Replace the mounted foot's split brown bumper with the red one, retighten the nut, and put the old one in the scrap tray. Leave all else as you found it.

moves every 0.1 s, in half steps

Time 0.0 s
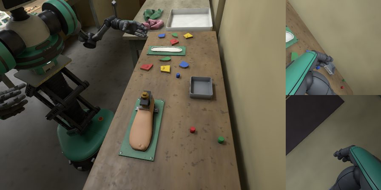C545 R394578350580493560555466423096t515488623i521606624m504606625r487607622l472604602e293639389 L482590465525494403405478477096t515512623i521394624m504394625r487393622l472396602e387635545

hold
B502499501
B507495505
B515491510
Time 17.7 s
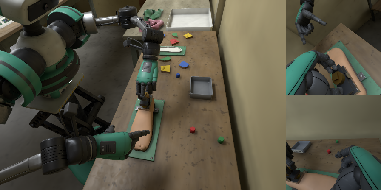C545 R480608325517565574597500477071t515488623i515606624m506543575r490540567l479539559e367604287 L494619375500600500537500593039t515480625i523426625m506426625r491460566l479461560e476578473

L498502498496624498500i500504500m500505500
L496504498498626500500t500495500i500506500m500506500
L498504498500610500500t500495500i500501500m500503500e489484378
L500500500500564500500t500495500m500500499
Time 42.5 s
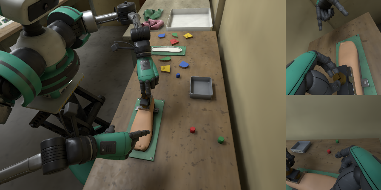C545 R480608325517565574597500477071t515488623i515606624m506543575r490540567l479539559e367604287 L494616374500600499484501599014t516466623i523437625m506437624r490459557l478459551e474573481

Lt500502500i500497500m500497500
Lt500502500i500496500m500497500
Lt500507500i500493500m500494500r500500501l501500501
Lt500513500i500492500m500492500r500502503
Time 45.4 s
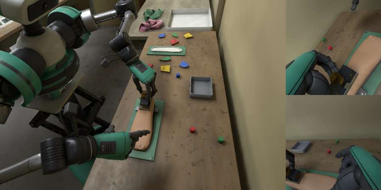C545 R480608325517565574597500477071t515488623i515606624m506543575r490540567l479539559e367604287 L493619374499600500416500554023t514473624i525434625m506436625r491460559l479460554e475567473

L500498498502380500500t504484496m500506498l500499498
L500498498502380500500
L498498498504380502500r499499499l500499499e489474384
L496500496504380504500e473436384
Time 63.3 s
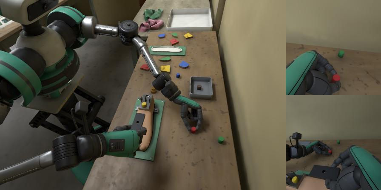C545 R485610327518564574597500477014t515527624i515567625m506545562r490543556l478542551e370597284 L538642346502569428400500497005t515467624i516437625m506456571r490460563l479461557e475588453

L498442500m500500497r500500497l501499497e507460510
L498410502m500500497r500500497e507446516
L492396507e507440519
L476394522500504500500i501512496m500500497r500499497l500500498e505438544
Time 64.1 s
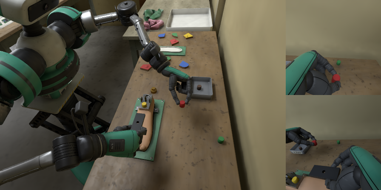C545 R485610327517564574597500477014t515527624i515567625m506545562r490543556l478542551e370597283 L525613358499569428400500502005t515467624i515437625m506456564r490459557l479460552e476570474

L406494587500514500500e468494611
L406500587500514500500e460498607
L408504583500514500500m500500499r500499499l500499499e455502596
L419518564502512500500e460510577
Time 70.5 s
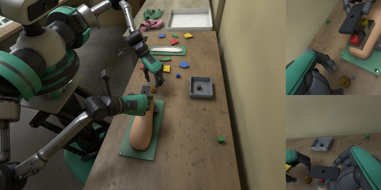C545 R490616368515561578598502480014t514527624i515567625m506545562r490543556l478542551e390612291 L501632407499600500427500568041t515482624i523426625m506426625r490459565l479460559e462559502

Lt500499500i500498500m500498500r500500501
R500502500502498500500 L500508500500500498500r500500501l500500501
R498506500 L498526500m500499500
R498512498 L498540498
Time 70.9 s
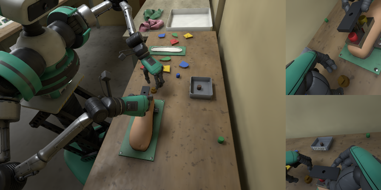C545 R490617368514560579598502481014t514527624i515567625m506545562r490543556l478542551e390613291 L501635407500600500427500568044t515483624i523423626m506423625r490460566l478461560e462560502

R500512498 L500542498
R502512500 L500536500t500495500i500505500m500505500
R500512500 L500530500
R498512500 L498520500t500495500i500505500m500505500
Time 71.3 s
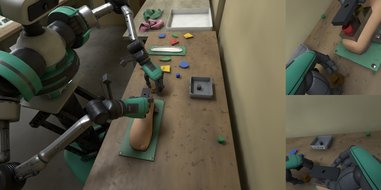C545 R490620368514560579598502481014t514527624i515567625m506545562r490543556l478542551e389613291 L501643407500600500427500568036t515479624i523428626m506428625r490460566l478461560e464564501

R498510500 L500510500t500496500i500505500m500505500
R500510500 Lt500496500i500505500m500505500
R500510500 Lt500496500i500506500m500505500
R500510500 Lt500496500i500506500m500505500
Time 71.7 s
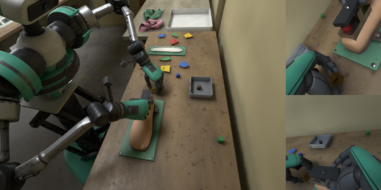C545 R490622368514560579598502481014t514527624i515567625m506545562r490543556l478542551e388614291 L501644407500600500427500568027t515475625i524433626m506434625r490460566l478461560e464565501

R500508500 Lt500501500i500501500m500505500
R498506500 Lm500502500
R498506500t505533487 Lt500491498i500505499m500502499r500500499l501500499
Lt501483496i499508498m500504498r500500497l501500497
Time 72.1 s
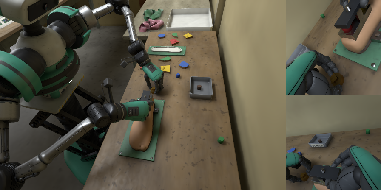C545 R490623368514560579598502481014t515527624i515567625m506545562r490543556l478542551e388614291 L501644407500600500427500568025t515475624i524435626m506436625r490460566l479461559e464565501

Lt501487497i499506498m500503498
Lt502487497i499507498m500505498r500500497l501500497
Lt502487497i499508498r500500497l501500497
Li499509498r500500497
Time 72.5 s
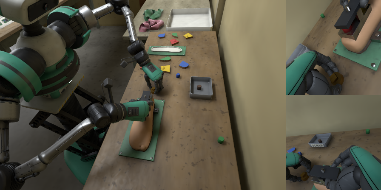C545 R490623368514560579598502481014t516526624i515567625m506545562r490543556l478542551e388614291 L501644407500600500427500568023t515474624i524435626m506436625r490460562l479461555e464565501

Rt502518495i503482495 Lt502486497r500500497l500500498
R500498502t499500500i500499500 Lm500505498r500500497l500500498
Rt500499500i500501500 L498484500500494500500t502485496l500500498
Rt500499500i500501500 L498460500500484500500i498509497m500506498r500499498l500499498e496478500
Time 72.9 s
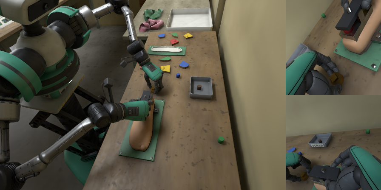C545 R490623368514560579598502481017t515524624i515569625m506545562r490543556l478542551e388614291 L501642407500600500425500566023t515474624i524435626m506436625r490460559l479460553e464564501

Rt500499500i500502500e498506504 L498432500500474500500t503484496
Rt500498500i500502500 L498408500500464500500t503483496i498510497r500499498
Rt500491500i500509500m500499504r500498504l500498502 L494398494500452500500t503482495i498511497m499507497r499499499l500499499
Rt500490500i500510500m500499506r500499504l501497503 L493394484500440500500e509446457
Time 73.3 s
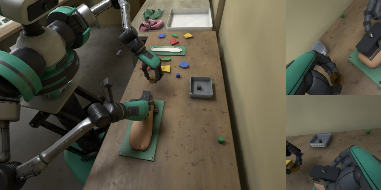C545 R490623368514560579598502481025t515519624i515575626m506544565r490542558l478540552e388615292 L501623406500600499409501542023t515473624i523435626m506436625r490459557l479459551e463557500

R499488488i500507500m500500506r500498507l500499504 L490408469502428500500r499499499l500499499e520434424
R496468468t500497500i500502500m500500506l500500503 L486428453502418502500r500498499e530440391
R490454445m500500506r500499505l500500502 L484452441502410502500e532452365
R486452421498502500500r500500502l500500502 L481470433502408502500e525464354
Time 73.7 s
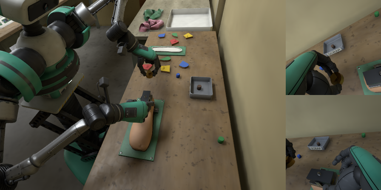C545 R489617360514560579598502481032t515514624i515579626m506544573r490540564l478539556e386610289 L499610397500600499401500484023t515473624i523435626m505437625r490457556l478458551e468546481

R485462401r500500502 L481482429502408500500e516482344
R483474385496502498500m500500501l500500502 L480490425502410500500e507502347
R483484377494502498500 L481496427502412502500e495512356
R485488379494502498500l501500502e449436486 L481498429500416502500e484512369
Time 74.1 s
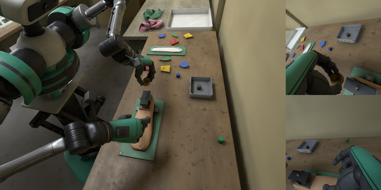C545 R486612336516563576598501479032t515514624i515579626m506544574r490540566l478539558e374593282 L495608382500600500430500428023t515473624i523435626m505437625r490457556l478458551e470545450

R488486399496502498500 L484494441500430500500e480518393
R489494427498502500500 L489496459500450500500e490534427
R493494456 L496496476500470500500e497532460
L500500494500486500500
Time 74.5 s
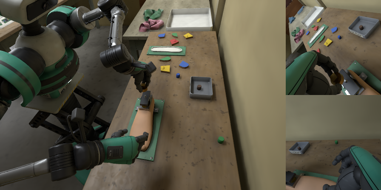C545 R484611323517564575598500478032t515514624i515579626m506544574r490540566l479540559e368592282 L494608374501600500457500410023t515473624i523435626m505437625r490457556l478458551e467550433

R500500498
hold
L500498500
L502506500
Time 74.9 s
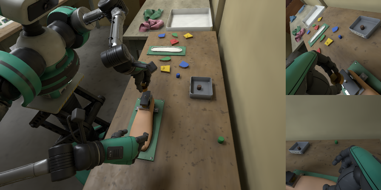C545 R484611323517564575598500478032t515514624i515579626m506544574r490540566l479540559e368592282 L494607374501600500457500410023t515473624i523435626m505437625r490457556l478458551e467551433

L504516504498502500500
L504526504t501483495m501506498e513522507
Re500498500 L504528504e514530505
L502528502e510530501
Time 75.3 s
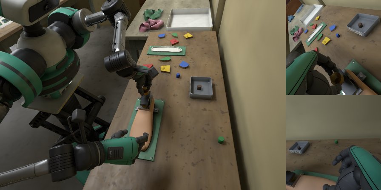C545 R484611323517564575598500478032t515514624i515579626m506544574r490540566l479540559e368593282 L495613375500600499457499410023t515473624i523435626m507436625r490457556l478458551e469555434

L500520500e506520500
L496522500e506522500
L500514500e504516502
L502508500e504514500
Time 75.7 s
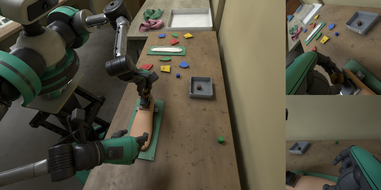C545 R484611323517564575598500478032t515514624i515579626m506544574r490540566l479540559e368592282 L494617375500600499456500410023t514473624i523435626m507436625r490457556l478458551e470559434

L500508500e502508500
L498510500
L498510500500500502500
L500512500
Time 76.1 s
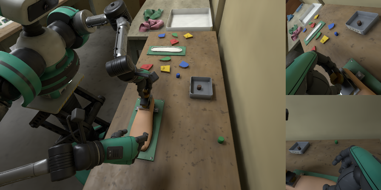C545 R484611323517564575598500478032t515514624i515579626m506544574r490540566l479540559e368592282 L494617375500600499457499410022t514473624i523435626m507436625r490457556l478458551e470559434

hold
Lt503484496m499506498
hold
hold
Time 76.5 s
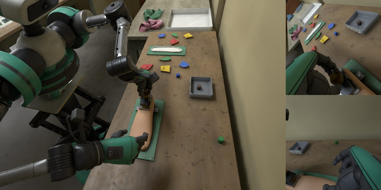C545 R484611323517564575598500478032t515514624i515579626m506544574r490540566l479540559e368592282 L495617375500600499457499410022t515473624i523435626m506437625r490457556l478458551e470560434

L498502500
L500494500
L498494498
hold
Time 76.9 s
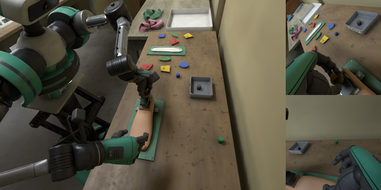C545 R484611323517564575598500478032t515514624i515579626m506544574r490540566l479540559e368592282 L494617374500600499457499410023t515473624i523435626m506437625r490457556l478458551e470559434

L496502500
L498506502
L498508502
L500506500
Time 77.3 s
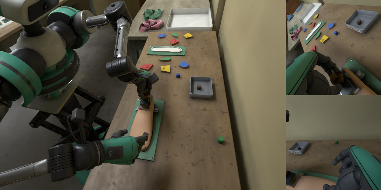C545 R484611323517564575598500478032t515514624i515579626m506544574r490540566l479540559e368592282 L494618374500600499457499410023t515473624i523435626m506437625r490457556l478458551e470560434

L500506500
hold
L500504500
hold
hold
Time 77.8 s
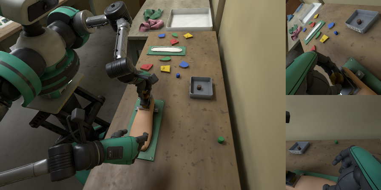C545 R484611323517564575598500478032t515514624i515579626m506544574r490540566l479540559e368592282 L494618375500600499457499410023t515474624i523435626m506437625r490457556l478458551e470560434

L502500496498548500500e502470524
L502500496498596498500e504442556
L500500498498622498500
L500500498498626498500t505483495m500505498
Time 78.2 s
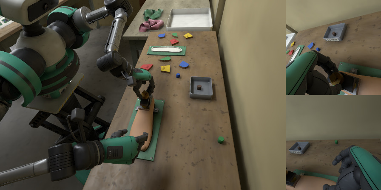C545 R484610323517564575598500478032t515514624i515579626m506544574r490540566l479540559e368592282 L494618374500600500411500454023t514473624i523435626m505437625r490457556l478458551e471553443

L502498498498626500500
L502498498498624500500e510504614
L500498498498624498500e502510612
L500498498496624498500
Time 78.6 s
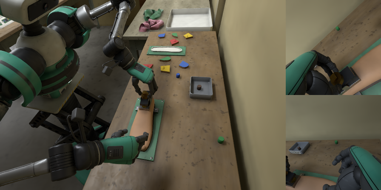C545 R484611323517564575598500478032t515514624i515579626m506544574r490540566l479540559e368592282 L494619374500600500408500540023t516474624i523435626m505437625r490457556l478458551e473553465

L500498498498614500500e496528585
L498498498498604500500
L498498496498596500500e497528542
L498498498496594500500
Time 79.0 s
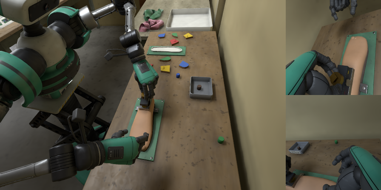C545 R484611323517564575598500478032t515514624i515579626m506544574r490540566l479540559e368592282 L494619374499600500458500591023t516474624i523435626m505437625r490457556l478458551e473559479

L496496498496592500500e506542506
L496496500498594498500t501483495i499512496m501504499e511544487
L498496500498598498500
L498496500498602498500
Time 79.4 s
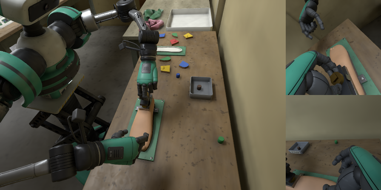C545 R484611323517564575598500478032t515514624i515579626m506544574r490540566l479540559e368592282 L494619374500600500523500597023t515473624i524435626m506437625r490457556l478458551e475568477

L498496502496612498500e514538423
L498496502496620498500
L500498502496626498500
R498500500 L500498502498616498500t502489497i499509497m500504498e495500374
